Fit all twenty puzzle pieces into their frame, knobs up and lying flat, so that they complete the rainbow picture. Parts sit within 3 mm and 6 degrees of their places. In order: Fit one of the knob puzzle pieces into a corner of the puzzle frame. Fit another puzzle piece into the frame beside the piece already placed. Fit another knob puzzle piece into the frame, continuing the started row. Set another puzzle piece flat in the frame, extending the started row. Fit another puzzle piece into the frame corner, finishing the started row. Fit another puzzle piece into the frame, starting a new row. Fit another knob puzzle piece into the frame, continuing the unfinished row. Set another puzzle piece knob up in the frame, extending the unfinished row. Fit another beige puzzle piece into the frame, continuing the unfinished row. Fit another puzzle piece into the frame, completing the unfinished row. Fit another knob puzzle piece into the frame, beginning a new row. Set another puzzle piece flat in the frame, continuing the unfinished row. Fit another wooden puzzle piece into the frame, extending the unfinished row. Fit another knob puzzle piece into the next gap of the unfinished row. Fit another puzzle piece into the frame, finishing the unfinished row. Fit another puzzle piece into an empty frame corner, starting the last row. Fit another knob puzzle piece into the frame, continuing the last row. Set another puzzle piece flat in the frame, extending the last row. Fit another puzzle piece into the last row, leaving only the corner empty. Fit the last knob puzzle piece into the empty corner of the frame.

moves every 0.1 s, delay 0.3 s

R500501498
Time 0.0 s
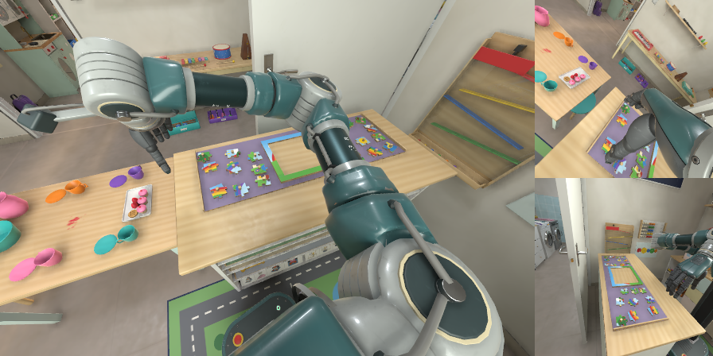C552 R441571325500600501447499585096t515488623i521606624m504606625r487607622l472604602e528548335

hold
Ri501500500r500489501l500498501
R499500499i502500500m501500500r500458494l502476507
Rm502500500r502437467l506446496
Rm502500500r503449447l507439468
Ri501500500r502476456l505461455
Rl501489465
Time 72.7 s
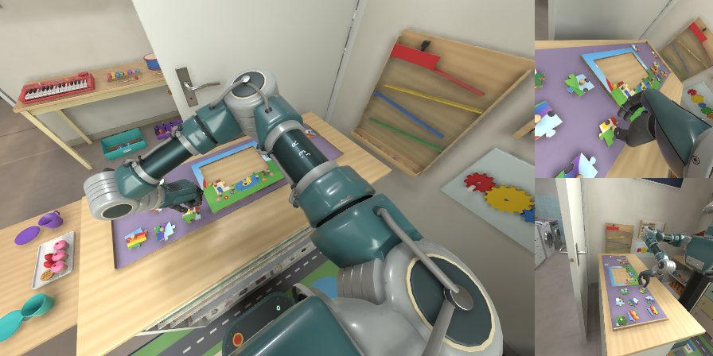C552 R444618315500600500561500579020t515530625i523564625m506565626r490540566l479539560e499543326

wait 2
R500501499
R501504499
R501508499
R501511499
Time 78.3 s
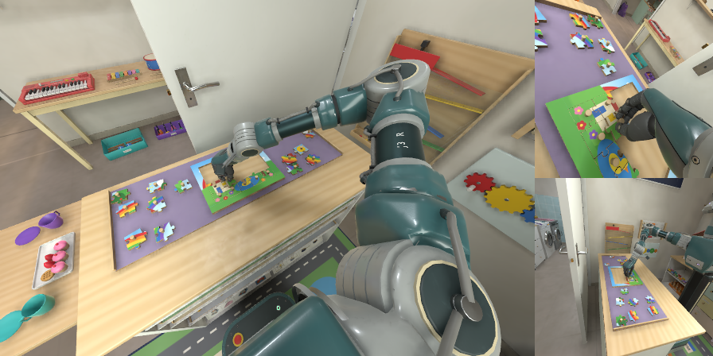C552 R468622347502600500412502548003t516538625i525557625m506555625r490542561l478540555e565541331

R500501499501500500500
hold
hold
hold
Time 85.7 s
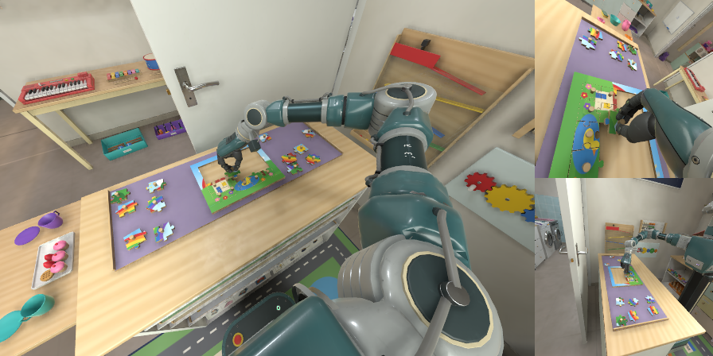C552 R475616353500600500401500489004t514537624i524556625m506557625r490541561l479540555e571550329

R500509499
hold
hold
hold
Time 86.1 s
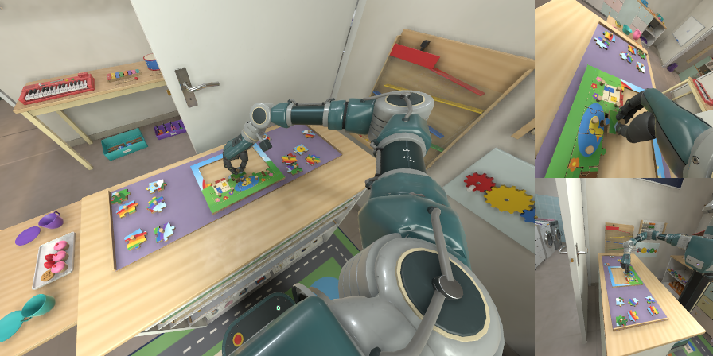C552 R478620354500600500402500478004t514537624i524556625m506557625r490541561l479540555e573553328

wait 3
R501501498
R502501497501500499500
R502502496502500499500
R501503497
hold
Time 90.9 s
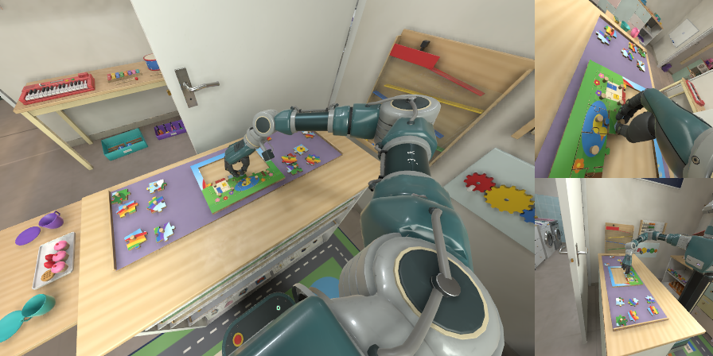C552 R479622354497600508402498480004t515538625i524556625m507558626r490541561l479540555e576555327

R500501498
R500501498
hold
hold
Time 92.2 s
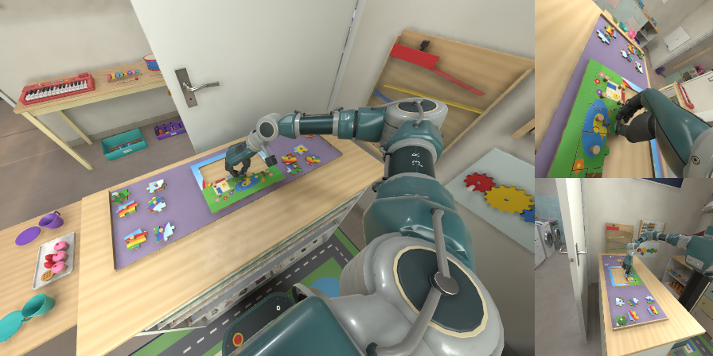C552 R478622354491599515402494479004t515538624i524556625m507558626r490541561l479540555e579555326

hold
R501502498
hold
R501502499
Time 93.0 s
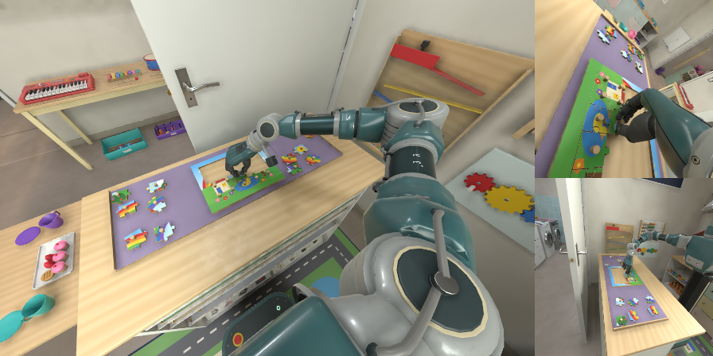C552 R479622354491598515402495479004t515538624i524556625m507558626r490541561l479540555e580555325

hold
R500500498501500501500
R500499498503499502500
R500499498504498503500
R500500498
R500501499501500501500
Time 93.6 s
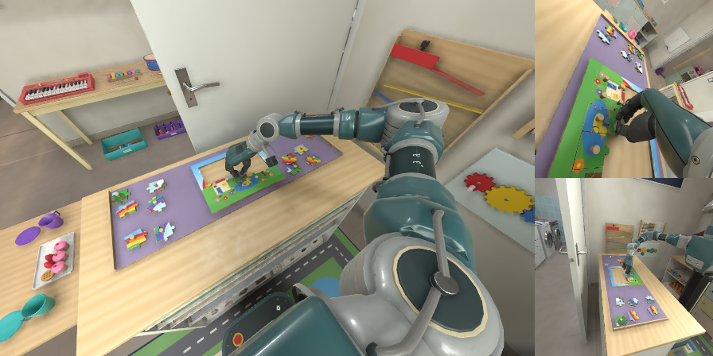C552 R479622353491598515402494479004t515538624i524556625m507558626r490541561l479540555e580555325

R499503499
R500504499
R500505499
R500506499
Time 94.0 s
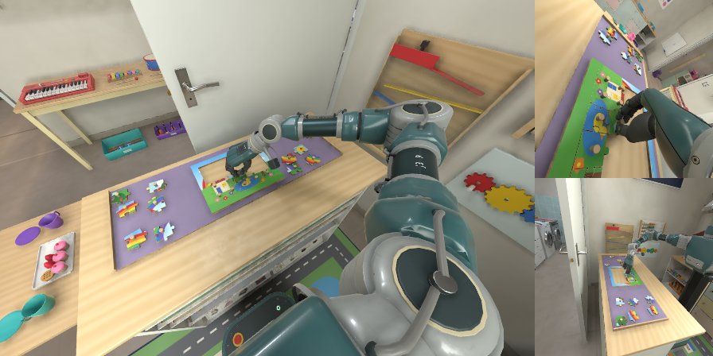C552 R479622353488597519403492477004t515538624i524556626m507558626r490541561l479540555e581556324

R500506498
R500500498
hold
hold
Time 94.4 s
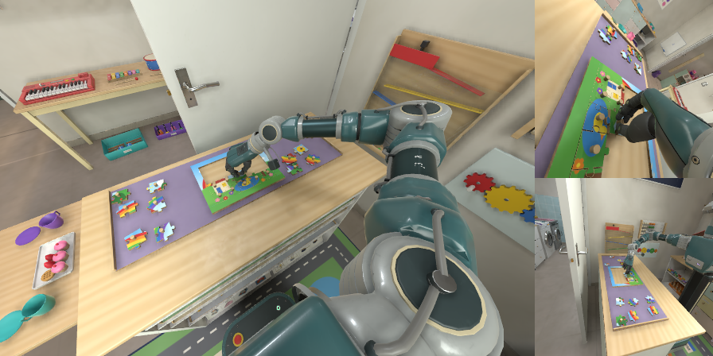C552 R479622354487597519403492477004t515538624i524556625m507558626r490541561l479540555e581556325

R500501498
hold
hold
R500502498501500500500
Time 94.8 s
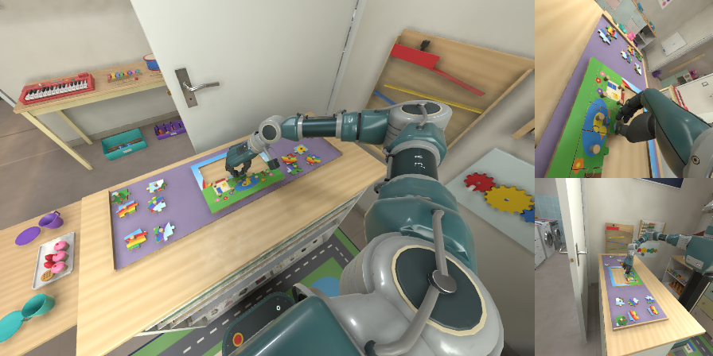C552 R479622354488597519403492477004t515538624i524556625m507558626r490541561l479540555e581556324

R500502497504499503500
R500502497507499505500
R500502497505500504500
R499502497
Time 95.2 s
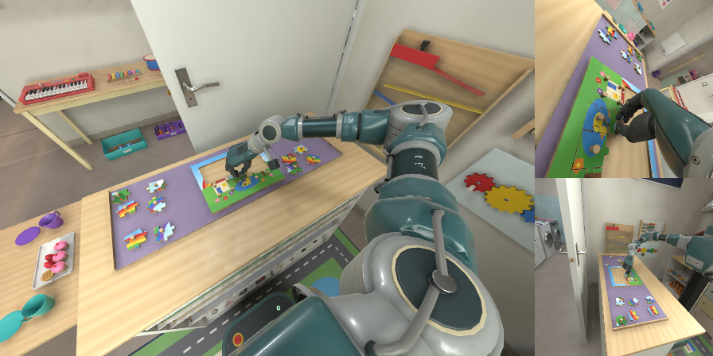C552 R479622354487597520403492477004t515538624i524556625m507558626r490541561l479540555e582556324

R499502497
R500502497
R501502497
hold
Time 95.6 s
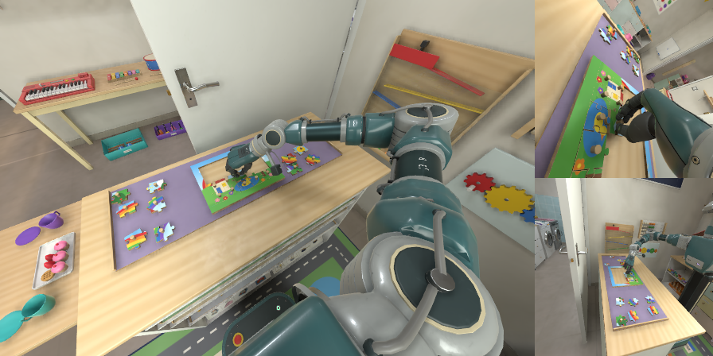C552 R478622353483595525404489476004t515538624i524555625m507558626r490541561l479540555e583557323

R501502498
R501502499
hold
R500502499
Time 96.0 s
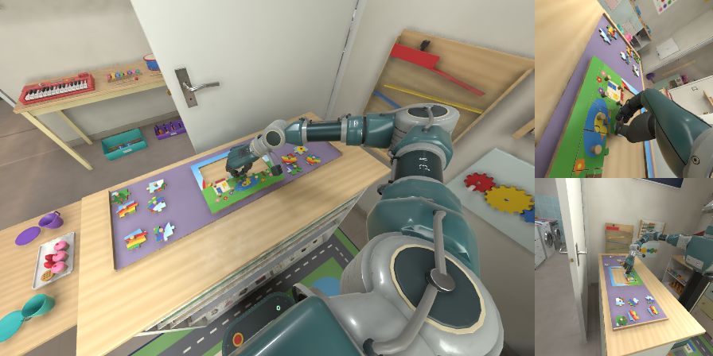C552 R479622353482595525404489476004t515538624i524555625m507558626r490541561l479540555e584557323

hold
R499502498
hold
hold
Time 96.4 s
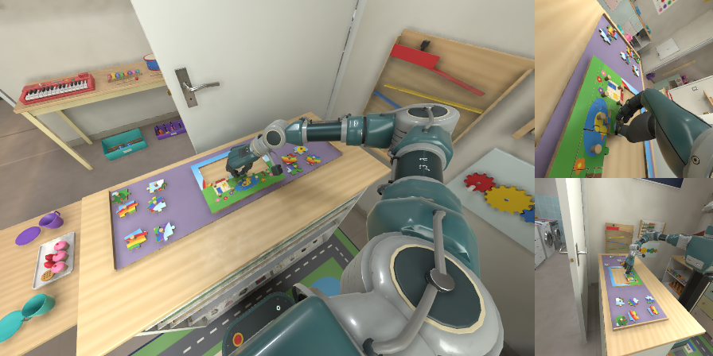C552 R479622353482595525404489476004t515538624i524556625m507558626r490541561l479540555e584557323

R500500498501500501500
R500499498505499503500
R501499497508498506500
hold
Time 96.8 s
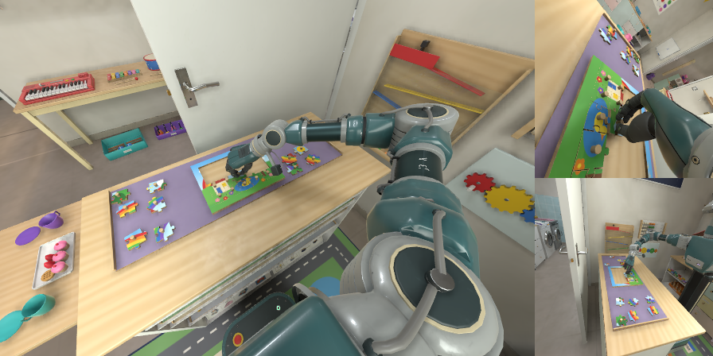C552 R479622353482595525404489476004t515538624i524555625m507558626r490541561l479540555e584557323

hold
R498503499501500500500
R499504499
R500505499
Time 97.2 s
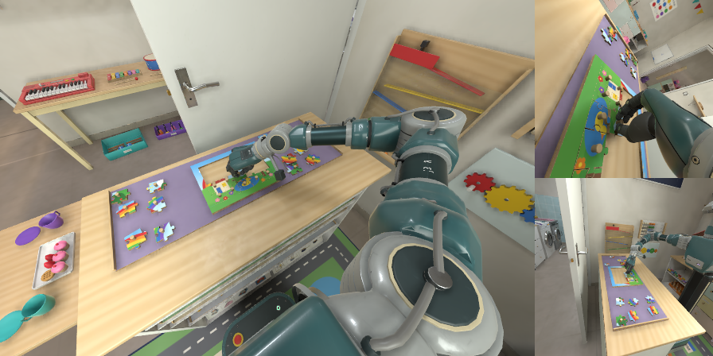C552 R479622353477592532405485473004t515538624i524556625m507558626r490541561l479540555e586557321

R500505499
R500506499
R500501498500500500500
hold
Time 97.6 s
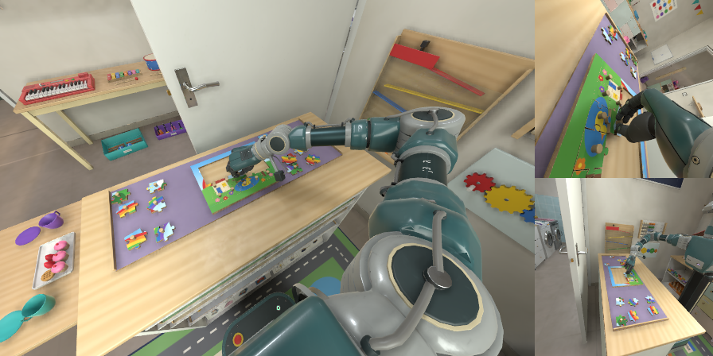C552 R479622354476592533405485473004t515538624i524556625m507558626r490541561l479540555e586558321

hold
hold
hold
hold
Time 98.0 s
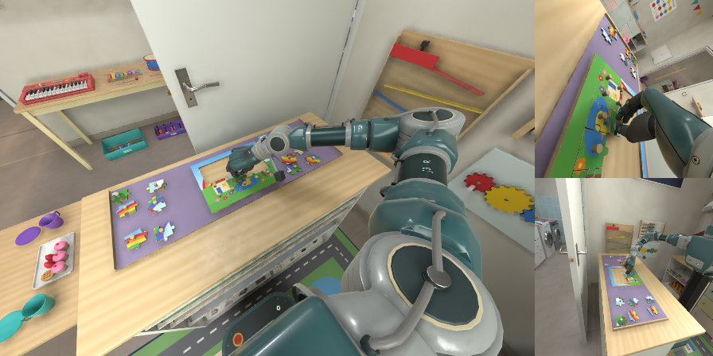C552 R479622353476592532405485473004t515538624i524556625m507558626r490541561l479540555e586558321

hold
R499500498
hold
R500500499
hold
R500501499
R499502499
hold
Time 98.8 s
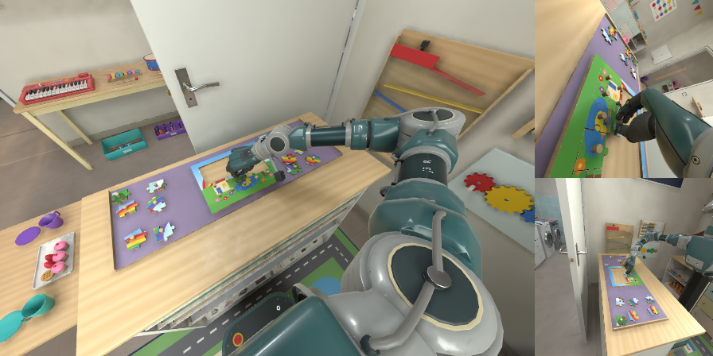C552 R479622353476592532405485473004t515538624i524556625m507558626r490541561l479540555e586558321

hold
hold
hold
R499502499
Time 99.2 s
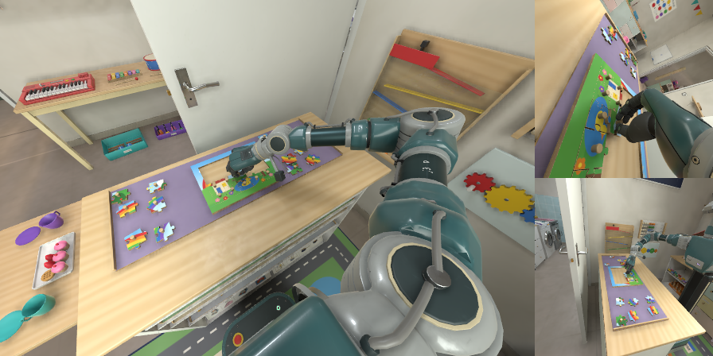C552 R479622354476591533405485473004t515538625i524556625m507558626r490541561l479540555e586558321

R499502500500499500500
hold
R499502500500499500500
R499503500
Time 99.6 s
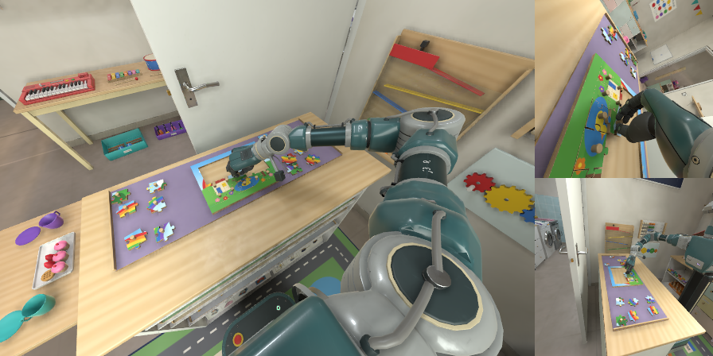C552 R479622354476592533405485473004t515538625i524556625m507558625r490541561l479540555e586558321

hold
hold
R499504499
hold
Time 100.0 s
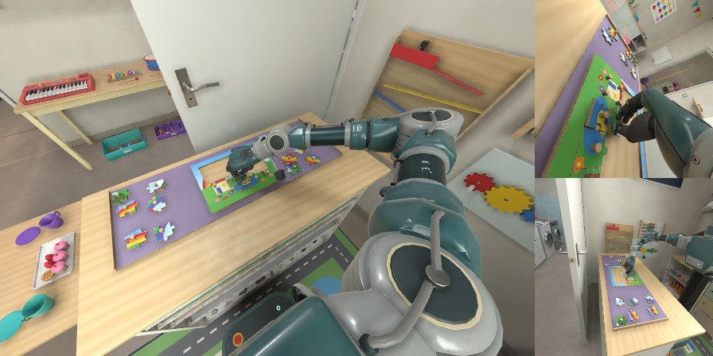C552 R478622354475592532405485471004t515538625i524556625m507558625r490541561l479540555e586558321

hold
R500503499
R500501499
hold
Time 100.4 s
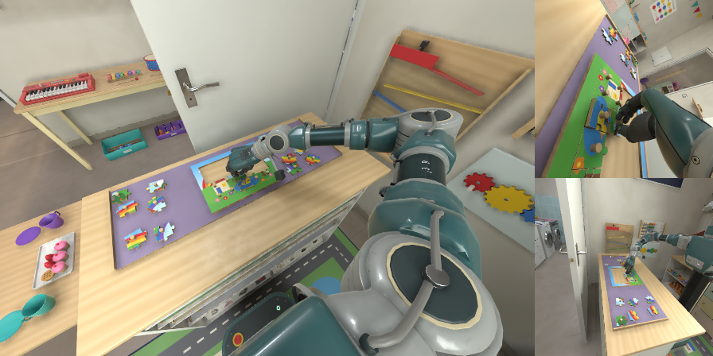C552 R478622354475591532405485472004t515538625i524556625m507557625r490541561l479540555e586558321

R500500499
hold
hold
hold
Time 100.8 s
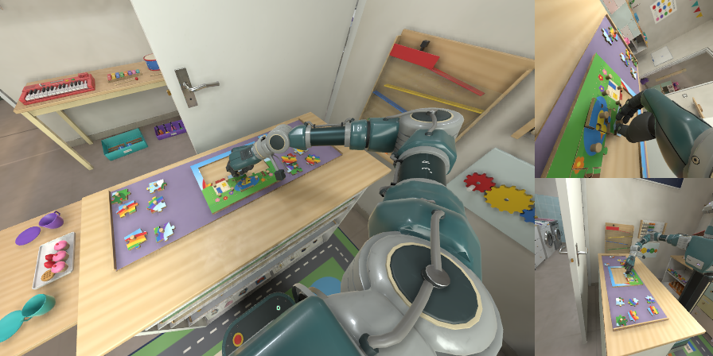C552 R478622354476592532405485471004t515538625i524556625m507558625r490541561l479540555e586558321

R499498498
Rt499504499
hold
R500500499
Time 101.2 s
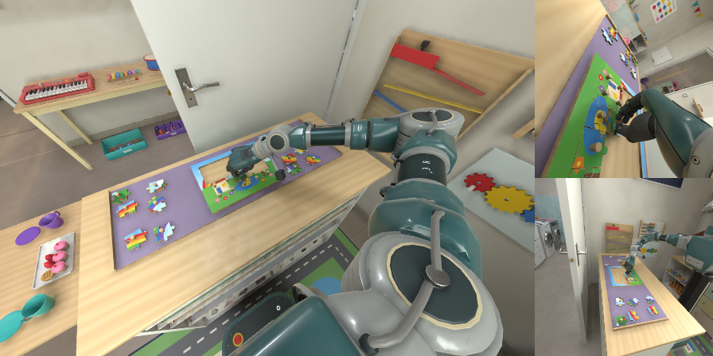C552 R479622354476592532405485472004t515538625i524556625m507558625r490541561l479540555e586558321

hold
Ri499498499
hold
hold
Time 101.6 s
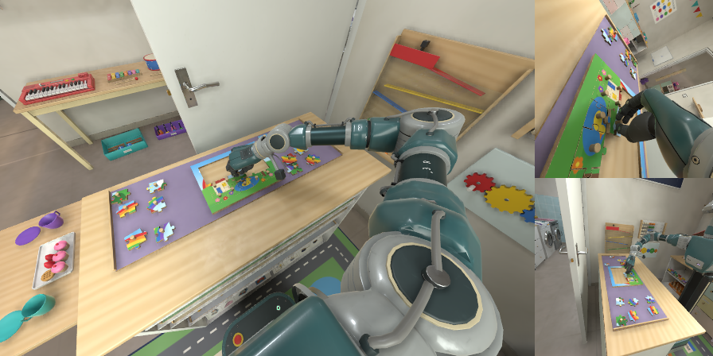C552 R479621354476592532405485472002t515539624i524556625m506556625r490541561l479540555e586558321

hold
R499501498
R499502498
R500503498
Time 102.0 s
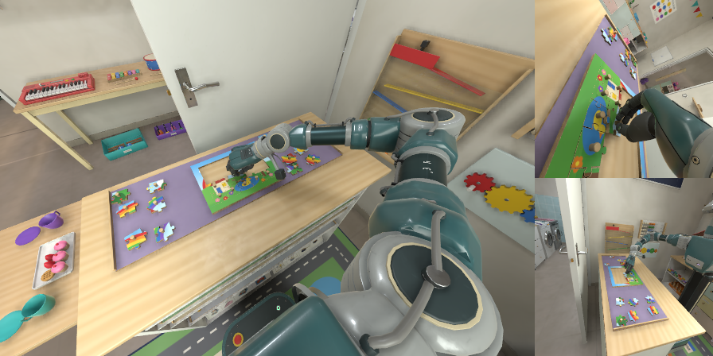C552 R479621354476592532405485472002t515539624i523555625m506556625r490541561l479540555e586558321

R500503498
R500503499
R499504499
hold
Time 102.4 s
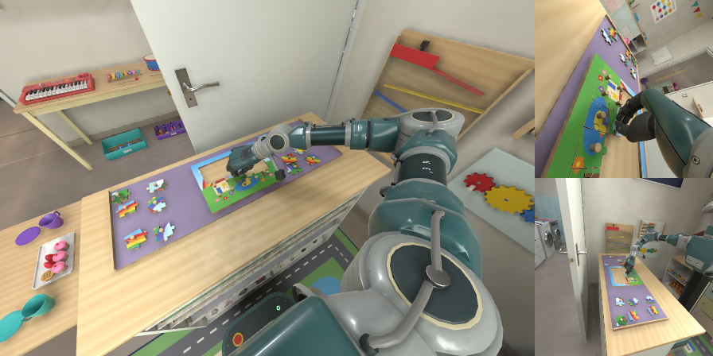C552 R479622354476592532405485472002t515538624i523555625m506556625r490541561l479540555e586558321

R500504499
hold
R499500499500500500500
hold
R499501499
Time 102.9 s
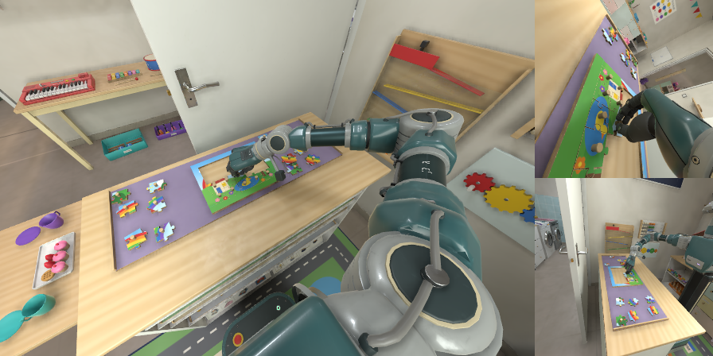C552 R478622354475591532405484471002t515538625i523555625m506555624r490541561l479540555e586558321

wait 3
R500501499500500499500
R500501499500501499500
R500501498
R500501498500501500500
R500501498t501505499m500499500
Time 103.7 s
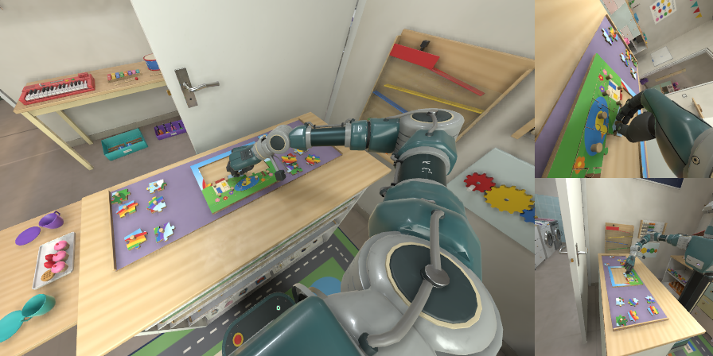C552 R479622354475591532405485471002t515538625i523555625m506556625r490541561l479540555e586558321

R500501498500501500500
hold
hold
R500500498
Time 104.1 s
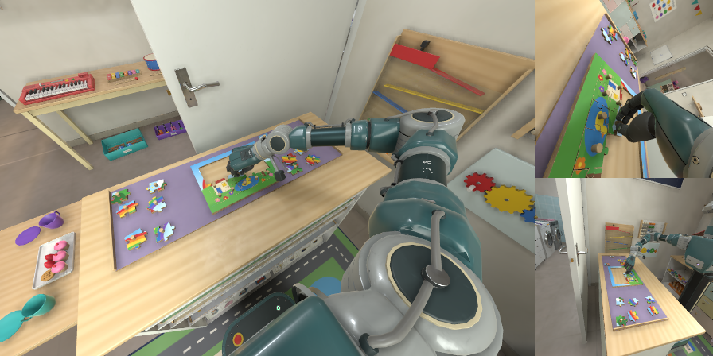C552 R479622354476592532405485473002t515539624i523555625m506556625r490541561l479540555e586558321

R500500497
hold
R500500498
hold
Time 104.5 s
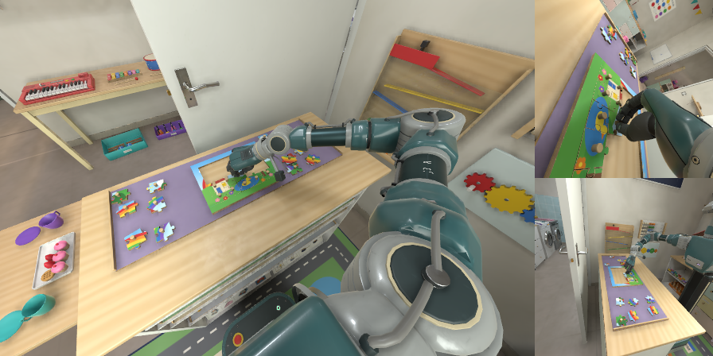C552 R479622354476592532405485474001t515539625i523555625m506556625r490541561l479540555e587558321

R499500498t500504499i500498500m500496499
hold
hold
Rt500503499m500498499
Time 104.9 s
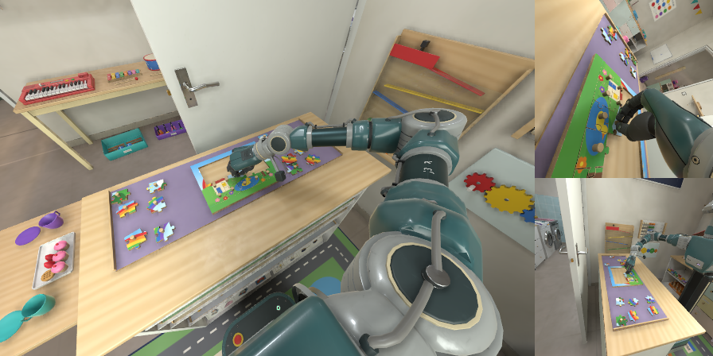C552 R479622353476592532405485474001t515540624i523555625m506557625r490541561l479540555e587558320

Rt500501500i500500499m500499500
Rt500499500i500501500m500501500
Rt500499500i500502500m500502500
Rt500498500i500503501m500503500
Rt500497500i500503500m500503500
Rt500494500i500506500m500506500r500500501l500500501
Rt500492500i500507500m500506500r500500502l500500502
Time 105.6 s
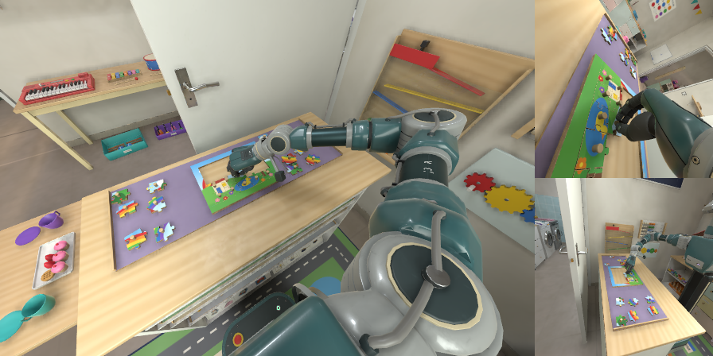C552 R479622353476592532405485473003t515538625i524556625m507557626r490541561l479540555e587558321

Rr500499503l500499503
Rr500499503
Rr500499503l500499502
hold
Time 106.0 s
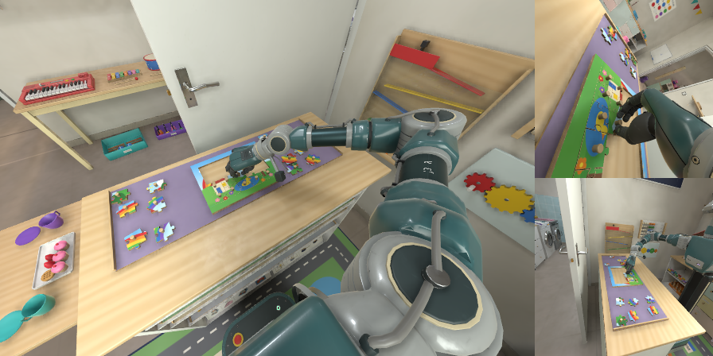C552 R479622353476592532405485473014t515533625i524561625m507562626r491541562l479540556e587558321

R500499499500500499500l500500501
R499491499498500497500
R500484499494500496500
R505488501491501494500
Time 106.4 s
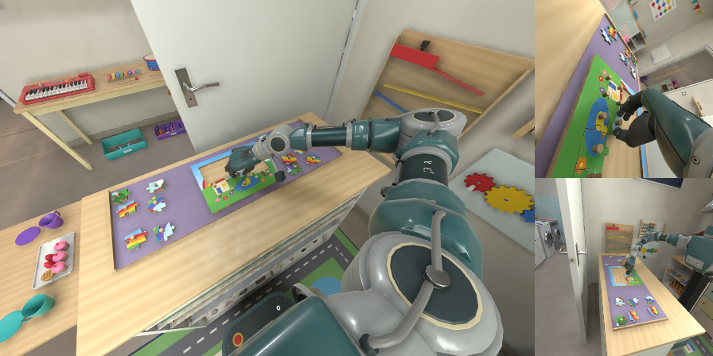C552 R479622353476592532405485473020t515529625i524564626m507564626r491540565l478539559e587558321

R512496504488502492500
R523500506487504491500
R533500508487505491500
R542500510487507491500
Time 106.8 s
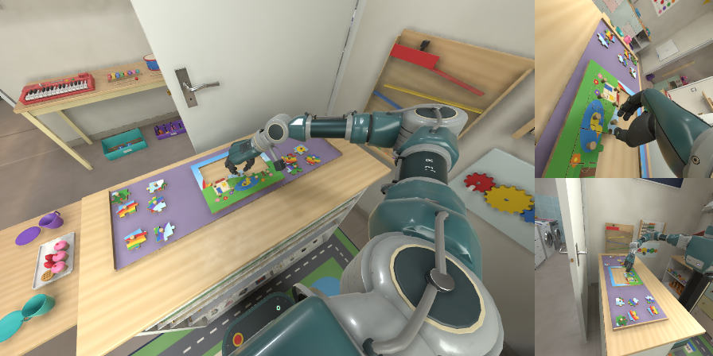C552 R481617354484596523404489476020t515529625i524564626m507564626r491540565l478539559e586556321

R546500511488508492500
R548501510493508495500
R548501509498508498500
R549501509500508499500
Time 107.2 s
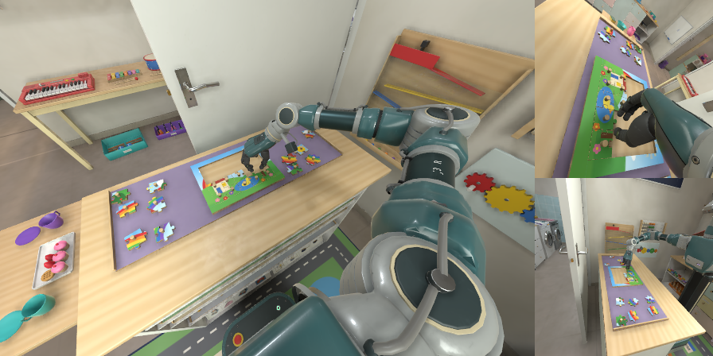C552 R497618357498600504401498486020t515529625i524564626m507564626r491540565l478539559e589555319

R547501509500508500500
R539501508500507500500
R531501506500505499500
R520504503500503499500
